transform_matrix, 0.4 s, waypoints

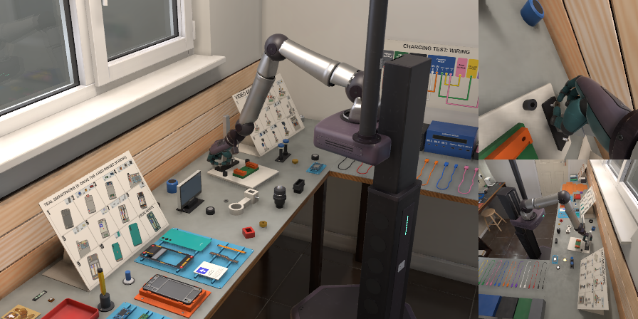R 640 123 38, 19 -28 -94, 82 58 0, 5, tips 17 32 107, 19 59 108, 6 44 67, -10 42 59, -22 41 54. Base. Camera -903 1639 1053, 62 -66 -42, -73 -68 -1
matrix: -0.543 0.817 0.194 0.640 0.767 0.577 -0.280 0.123 -0.341 -0.003 -0.940 0.038; gripper: 0.005; thumb: 0.017 0.032 0.107; index: 0.019 0.059 0.108; middle: 0.006 0.044 0.067; ring: -0.010 0.042 0.059; little: -0.022 0.041 0.054
base: 0.000 0.000 0.000

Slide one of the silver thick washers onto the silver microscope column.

matrix: -0.541 0.817 0.200 0.640 0.769 0.577 -0.276 0.121 -0.340 0.004 -0.940 0.035; gripper: 0.000; thumb: 0.017 0.034 0.106; index: 0.019 0.055 0.106; ring: -0.010 0.041 0.060
